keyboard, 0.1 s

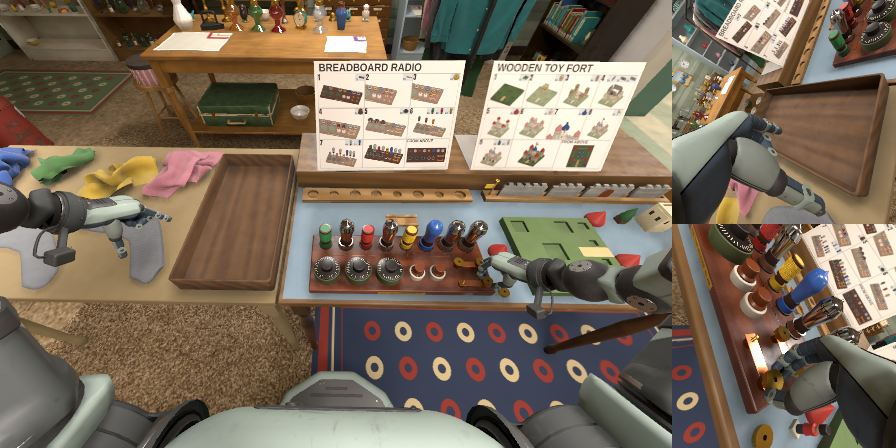R 379 583 262, -1 100 0, -47 0 88, 17, tips 11 24 104, 21 55 105, 5 53 105, -8 36 47. L -374 421 283, 0 100 0, -52 0 -86, 61, tips 12 11 103, 13 -89 104, 5 -36 62, -9 -34 55. Base. Camera 1396, 0 80 59, 100 0 0

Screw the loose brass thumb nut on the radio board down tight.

R> s1 e10 x15 ring -1 1 0
